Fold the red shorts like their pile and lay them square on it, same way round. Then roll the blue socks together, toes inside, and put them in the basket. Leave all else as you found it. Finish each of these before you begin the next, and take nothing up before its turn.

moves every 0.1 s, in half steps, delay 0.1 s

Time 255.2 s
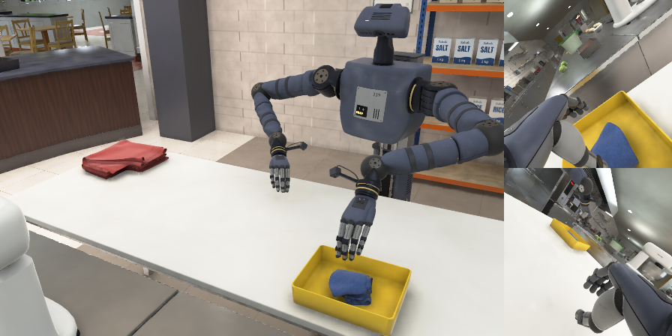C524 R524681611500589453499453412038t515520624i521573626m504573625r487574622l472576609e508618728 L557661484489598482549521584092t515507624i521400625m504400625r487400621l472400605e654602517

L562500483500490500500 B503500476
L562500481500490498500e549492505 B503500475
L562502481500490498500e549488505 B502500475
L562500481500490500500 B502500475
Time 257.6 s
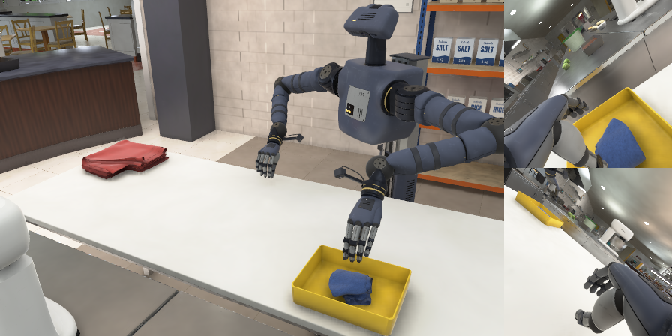C524 R512681643485588456471453416038t515520624i521573626m504573625r487574622l472576609e533619758 L562661482490598481547521586092t515507624i521400625m504400625r487400621l472400605e657599514

R499500494500498500500 L519500494 B500500495
R501500494 L517500494500496498500 B500500496
R502500496 L516500496
R500500496 L510500497
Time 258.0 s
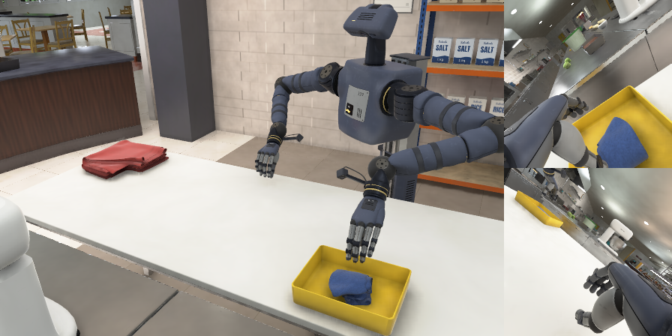C524 R512681643485588456471453416038t515520624i521573626m504573625r487574622l472576609e534619758 L563661482490598481546521586092t515507624i521400625m504400625r487400621l472400605e658598515

R500500496500498500500 L508500497500498500500
L506500497
R500500498 L506500497
hold
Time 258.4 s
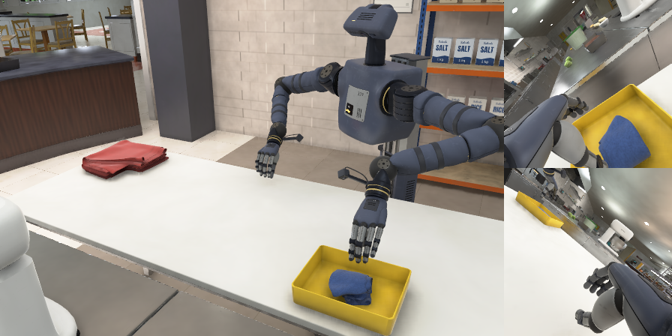C524 R512681643485588456472453416038t515520624i521573626m504573625r487574622l472576609e533620757 L565661481491598481545521587092t515507624i521400625m504400625r487400621l472400605e659598515

hold
hold
L498508502500498500500
L494516505502496500500
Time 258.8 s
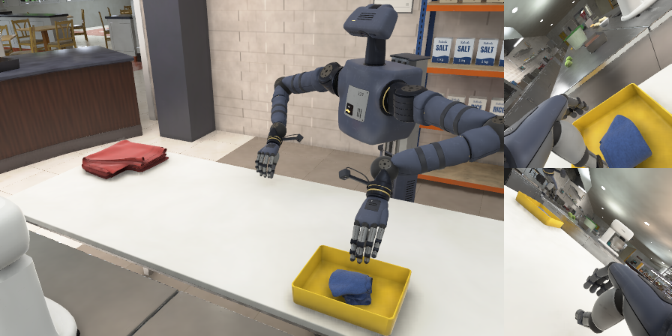C524 R511681642485588456472453416038t515520624i521573626m504573625r487574622l472576609e533620757 L565662481491598481545521587092t515507624i521400625m504400625r487400621l472400605e659598515

L492524505502494500500
L492530505502492500500
L493534507502490498500
L492536505502490498500
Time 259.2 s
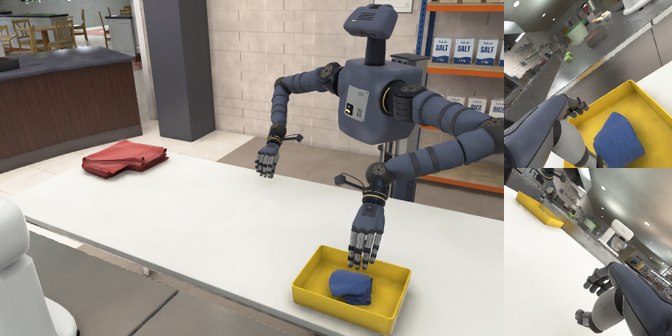C524 R511681642485588456472453416038t515520624i521573626m504573625r487574622l472576609e533620757 L563669483493598482539519590092t515507624i521400625m504400625r487400621l472400605e654599513

L494538505502490500500
L496540502502490500500
L498540502
L498538500
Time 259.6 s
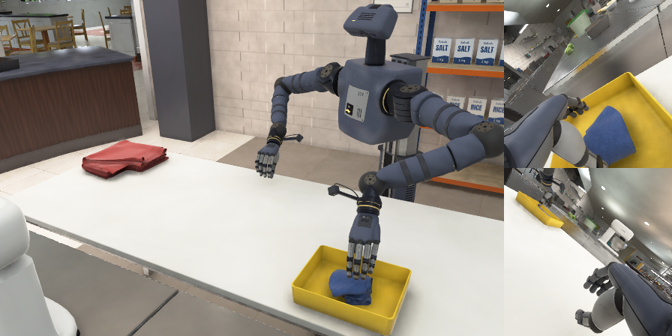C524 R511681642485588456472453416038t515520624i521573626m504573625r487574622l472576609e533620757 L563677483494598483534518592092t515507624i521400625m504400625r487400621l472400605e649601511

L500534500
L500532502
L502528502
L500522502
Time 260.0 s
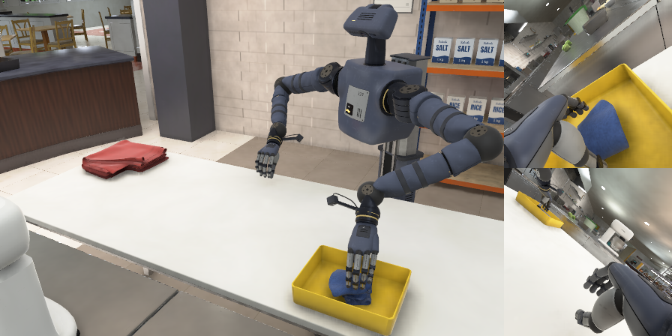C524 R511681642485588456472453416038t515520624i521573626m504573625r487574622l472576609e533620757 L563684483494598483534518592092t515507624i521400625m504400625r487400621l472400605e646603511

L500510500
hold
hold
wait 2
L500500498496500502500t500496500i500504500m500504500r500505500
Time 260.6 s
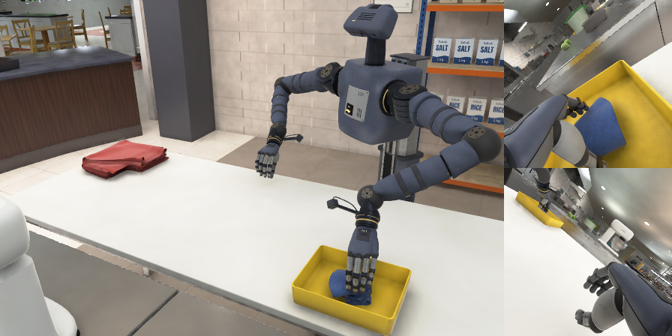C524 R511681642485588456472453416038t515520624i521573626m504573625r487574622l472576609e533620757 L563685483494598483534518592092t515507624i521400625m504400625r487400621l472400605e645603511

L498502496492500503500t500488500i500512500m500512500r500512500l501506503
L497504494488500503500t500488500i500512500m500512500r500512500
L497504494488500503500t500489500i500511500m500512500r500512500l500507503
L499504494490500503500t500489500i500512500m500512500r500512500l500510502
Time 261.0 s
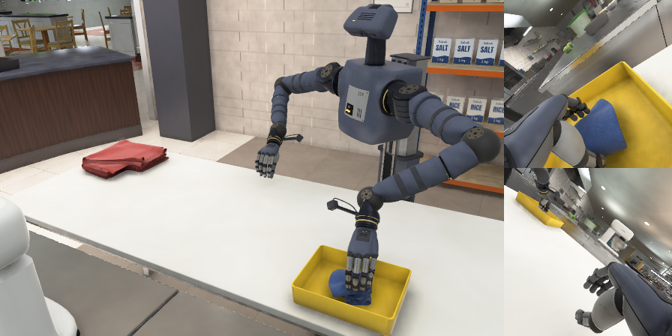C524 R511681642485588456472453416038t515520624i521573626m504573625r487574622l472576609e533620757 L562686482492597476533526591066t515494624i521413625m504413625r487413621l472406608e644604511

L497504494492500503500t500489500i500512500m500512500r500512500l500511502
L497504494t500490500i500512500m500512500r500512500l500514501
L497506494t500490500i500512500m500512500r500511500l500512500
L497508492504500500500t500491500i500506500m500505500r500505500l500511500
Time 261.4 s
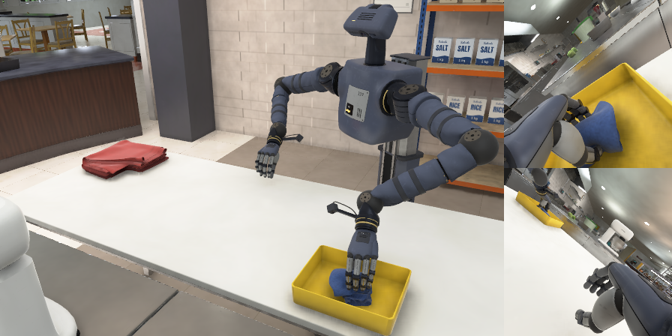C524 R511681642485588456472453416038t515520624i521573626m504573625r487574622l472576609e533620757 L562686481490596473533529590042t515484625i521427626m504426626r487427622l472421610e643605510

L497508490508500497500m500502500r500505500l500504500
L497506490508500497500t502485496i499510497m500506498r500507500l500509500
L497504494t503470489i499520494m500512496r500508500l500509500
L500502496t504464485i499523492m500513496r500506500l500509500
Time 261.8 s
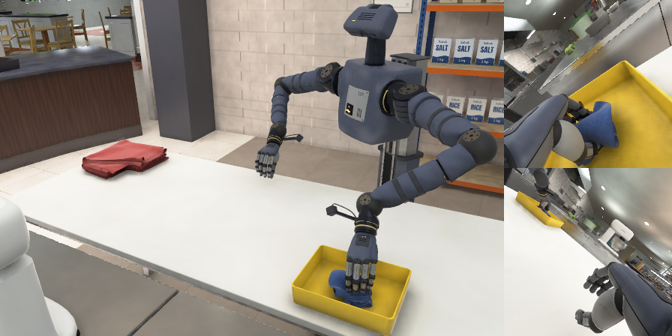C524 R511681642485588456472453416038t515520624i521573626m504573625r487574622l472576609e533620757 L561688479492597477533524591023t515472623i521435624m504434625r487435622l472431610e643605510

L500502496t503476491i500516495r500505500l500505500
L500502498498500500500t502485495i500512497m500505499r500504500l500504500
L500502500496500502500t501492498i500509498m500504500r501505500l500504500
L500502500494500503500t500498500i499506499m500503500r501506499l500504500
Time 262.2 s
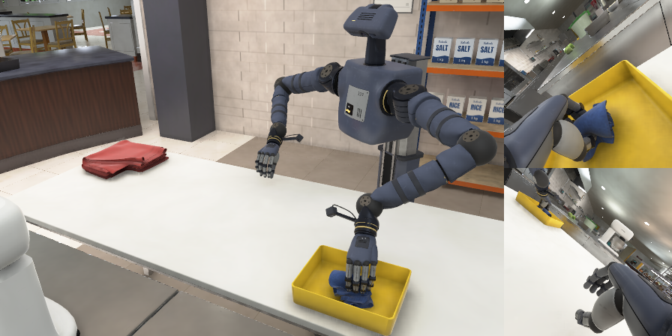C524 R511681642485588456472453416038t515520624i521573626m504573625r487574622l472576609e533620757 L561688478491597476533526591012t515466622i521439625m504438624r487440622l472440610e642605510

L500502500492500503500t500502502i499504500m500503501l501503500
L500504502490500503500t500502501i500504500l501502500
L502504502490500503500r500503500l500502500
L500504502490500503500t500501500r500503500l500502500
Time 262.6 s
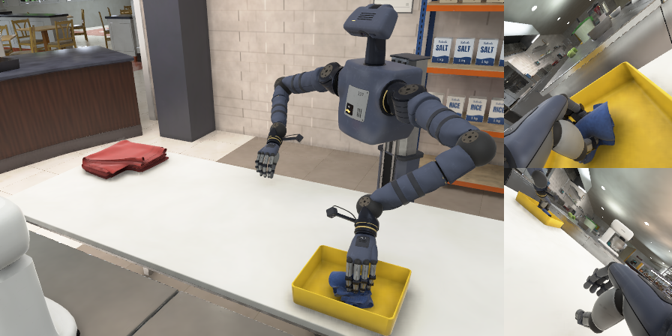C524 R511681642485588456472453416038t515520624i521573626m504573625r487574622l472576609e533620757 L561688478489595469533533589016t516471624i521439626m504440625r488444622l473443610e642606510

L500502500490500503500r500503500
L500502500494500503500
hold
hold
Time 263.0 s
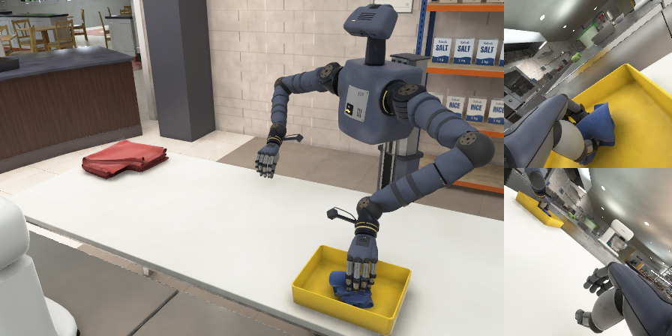C524 R511681642485588456472453416038t515520624i521573626m504573625r487574622l472576609e533620757 L561688478487593465532537587017t516473624i521440626m504441625r488446622l472445610e641607510

L500500500511500495500
L500498500521498492500
L500494498525498491500t499498500
L500492500527500491500
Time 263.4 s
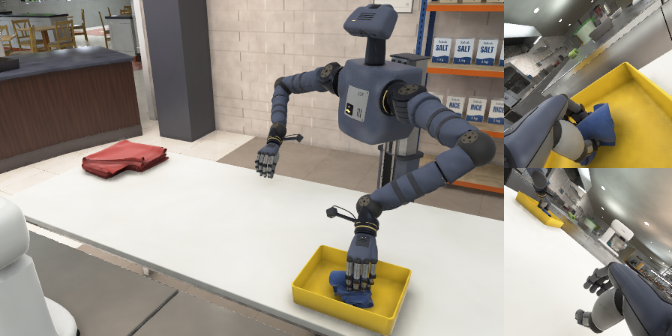C524 R511681642485588456472453416038t515520624i521573626m504573625r487574622l472576609e533620757 L561688479491596475533527591018t516474624i521440626m504441625r488446622l473445610e643605510

L500492500527500491500
L500494500525498491500l500501500
L500494500525498491500
L498494502527498491500
